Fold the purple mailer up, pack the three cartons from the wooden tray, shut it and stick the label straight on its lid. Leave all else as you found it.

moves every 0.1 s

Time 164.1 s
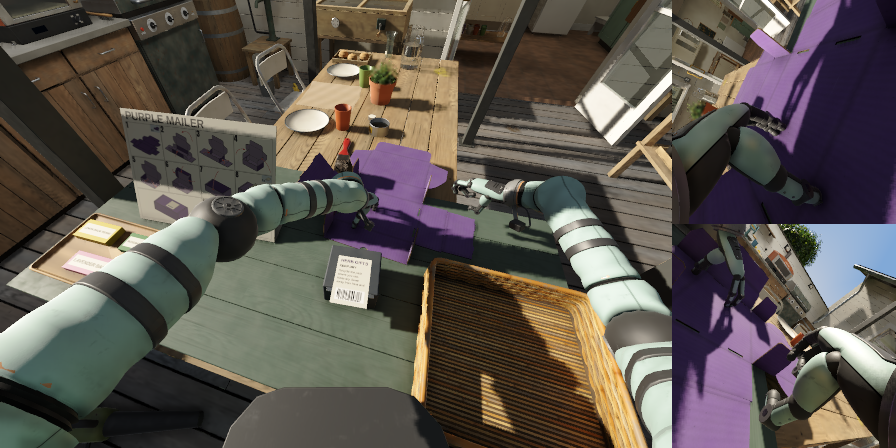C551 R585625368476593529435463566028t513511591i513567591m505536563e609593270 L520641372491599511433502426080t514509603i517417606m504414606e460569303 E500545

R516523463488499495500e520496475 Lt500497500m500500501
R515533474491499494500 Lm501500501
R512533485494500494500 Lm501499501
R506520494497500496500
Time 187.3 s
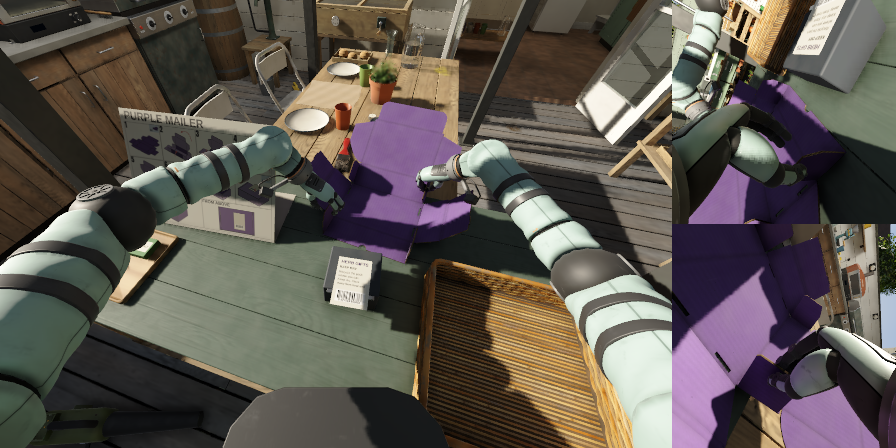C551 R564626384514593535408500538000t515533604i518543604m504543605e592584290 L493621359509597523407500536033t513484604i518438605m504437605e424566303 E500545

L500517505
L500520506500502500500m500504500
L500519505t500497500i500504500m500504500
L500511503t500497500m500504500
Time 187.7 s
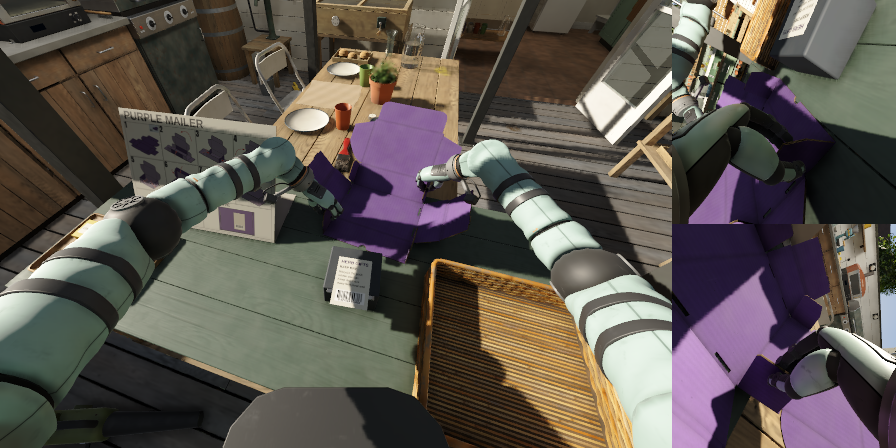C551 R564626384514593535408500538000t515533604i518543604m504543605e592583290 L493630362509597522407500538024t513479604i517443605m504443605e431571303 E500545

L499502500i500504500m500504500
Lt500497500i500504500m500504500
Lt500497500i500504500m500504500
Lt500497500i500504500m500504500
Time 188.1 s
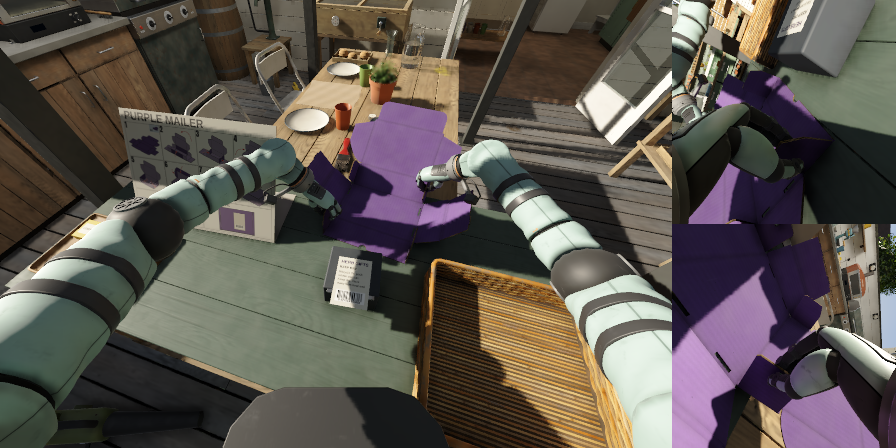C551 R564626384514593535408500538000t515533604i518543604m504543605e592584290 L493630362509597522407500538016t513476604i517447605m504448605e432571303 E500545

Lt500497500i500504500m500504500
Lt500497500i500504500m500504500
Lt500497500i500504500m499505500
Ri498486493m500487491 Lt500497500i500504500m499505500
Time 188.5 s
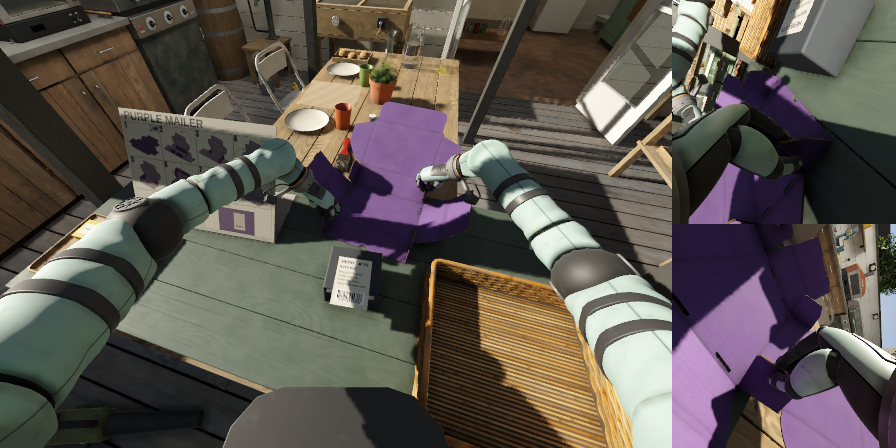C551 R564626384514593535408500538000t515533604i518543604m504543605e592584290 L493630362509597522407500538008t513473604i517452605m503453605e432571303 E500545

R500498499 L500497498t500497500i500504500m500505500
R501491498 L501491497t500496500i500504500m500505500
R502484498 L502484496i500505500
R502480497 L503480495t499496500
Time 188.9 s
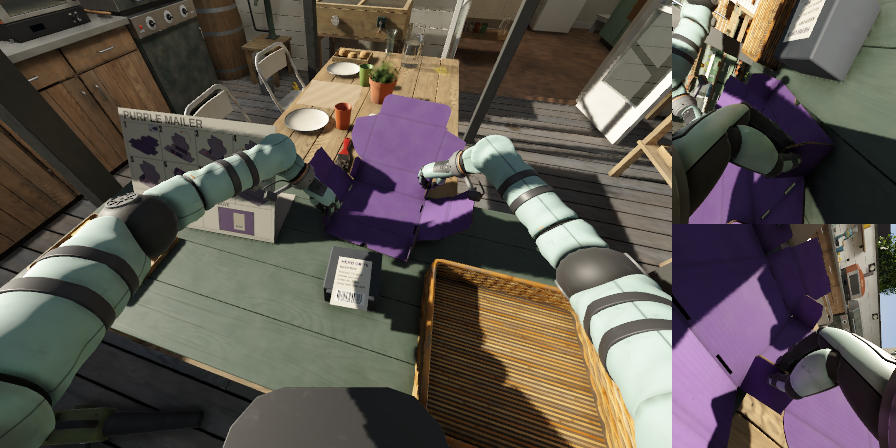C551 R565622383514593535408500538000t514533604i518543604m504543605e593582289 L494626361509597522407500538001t513470604i518456606m503457606e430570303 E500545

R502478496501499500500 L502479494t501491497i500506497m501504498
R502476496 L503477493500499499500t502480491i499512493m501507495e493489502
R503474496500499500500 L504475493500498499500t504471485i498517490m501510494e493485503
R503472495500498500500 L505472492t503473486i498516491
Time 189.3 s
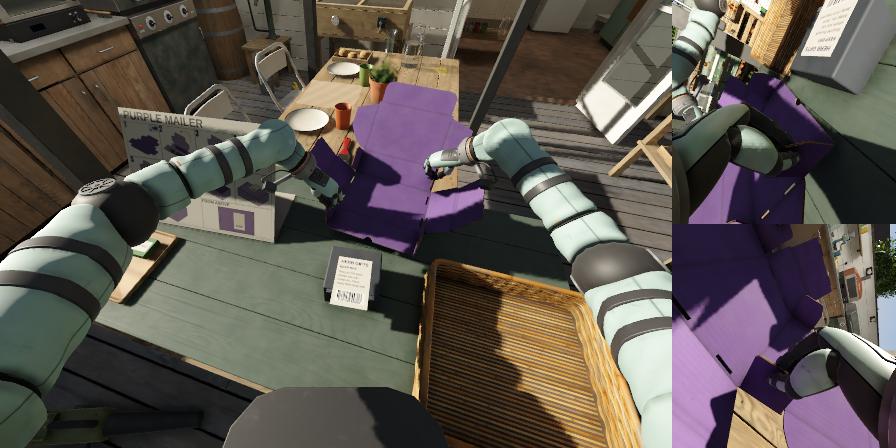C551 R566612382513592536407499537000t514534604i518543604m504543605e597579289 L496616359509597523407500536000t513468604i518458604m504458605e426564304 E500545

R504470495500498500500 L505470490500498500500t503473486i498517491m500511494
R503469492500498500500 L505470486
R502471487500498500500 L503471482500498500500
R499476479500498500500t500525487e517492491 L500476474499498500500
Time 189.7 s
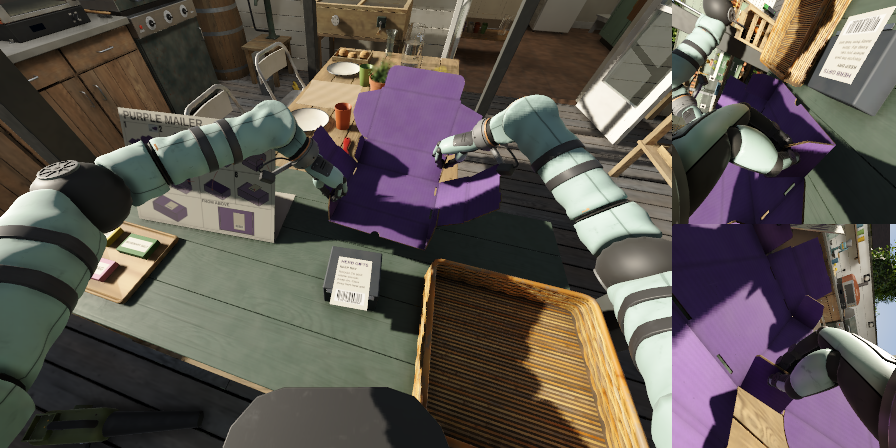C551 R567600378512592536406500533000t514534604i518543604m504543605e601574288 L497604353508597523406500533000t513468604i517458604m505458605e420557304 E500545

R494482472 L496482467499498500500
R491489467500499500500 L493490463
R490495465500498500500 L491495462500499499500e475492490
R490498465 L490498461
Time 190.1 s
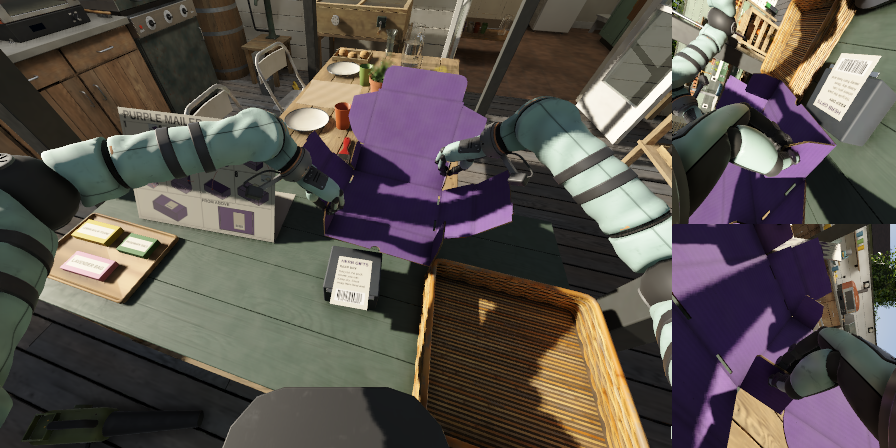C551 R564596364512592537405500531000t514534604i518543604m504543605e611573281 L495600337508597524405501531000t513468604i517458604m505458605e409552300 E500545

R489499464500498500500 L490499460499499500500
R489500464 L490500461499498500500
R489499464 L490500461
R489499464499499501500 L490500461499499500500
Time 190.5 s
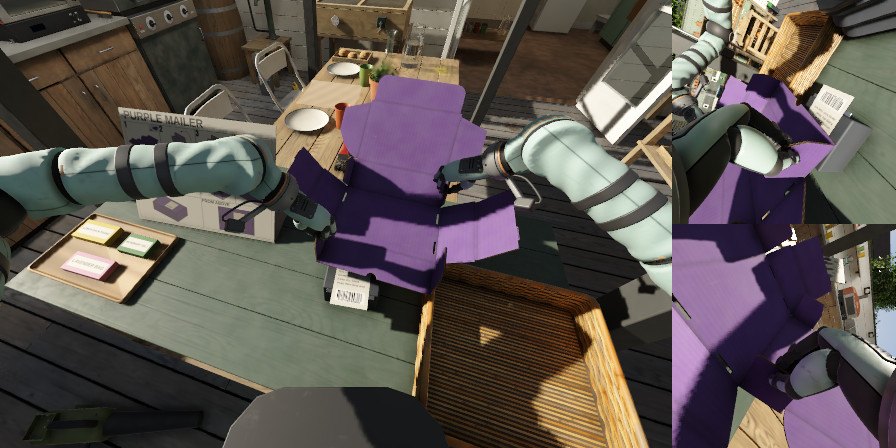C551 R559596349511592537405500530000t514534604i518543604m504543605e618573272 L491600320508597524404501529000t513468604i517458604m505458605e399549295 E500545

R490500467499498501500 L491499464
R493500479 L495499477
L498499492t505473486i499516491m499512493
R499499499500500500500
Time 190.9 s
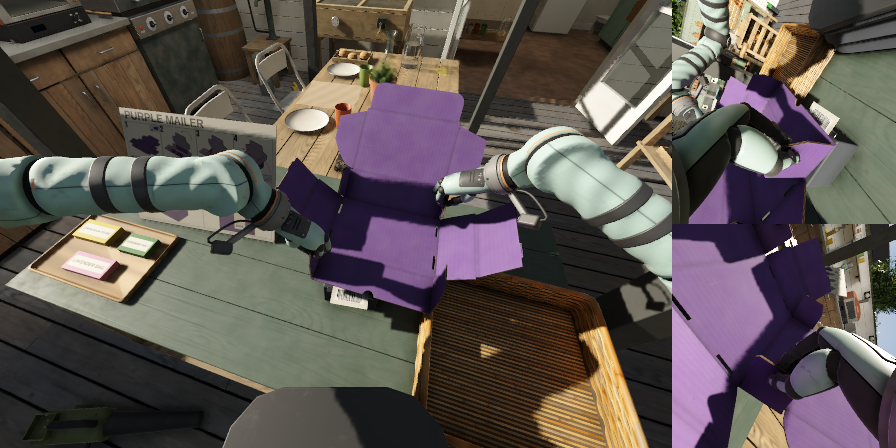C551 R557597342510593536404499529000t514534604i518543604m504543605e621573268 L489600313508597523404501528000t513468604i517458604m504458605e395548292 E500545

hold
Lm500511494
hold
hold
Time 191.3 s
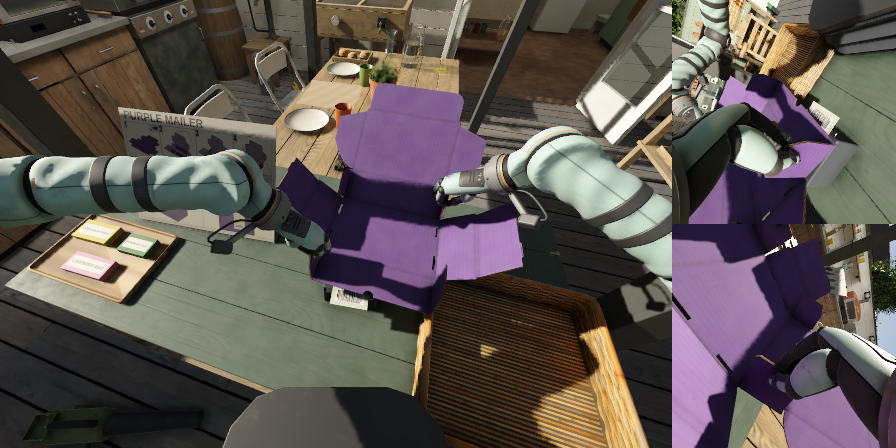C551 R557597342510593536404499528000t514534604i518543604m504543605e621573268 L489600313508597523404501529000t514468604i518458604m505458605e395548292 E500545

R500497497
R500497497
Li498515492m499512493
hold
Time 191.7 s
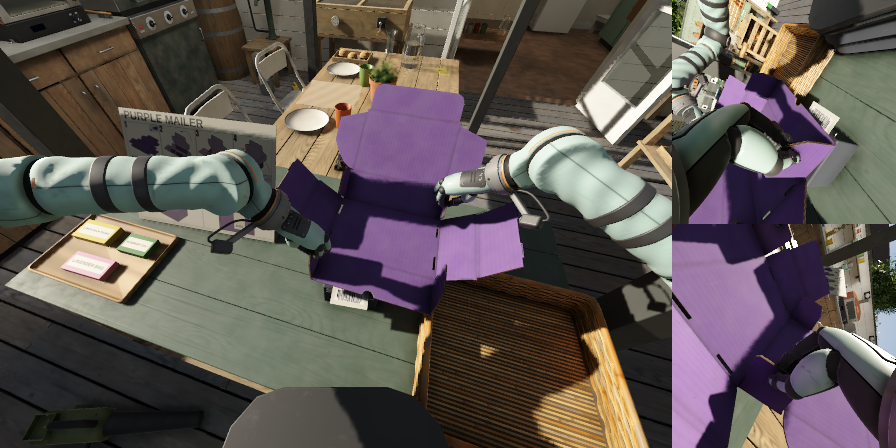C551 R557596342510593536404499528000t514534604i518543604m504543605e621572267 L489600313508597523404501529000t514468604i518458604m504458605e395548292 E500545

hold
Lm501511494 B499501500
B497506497
B492515493
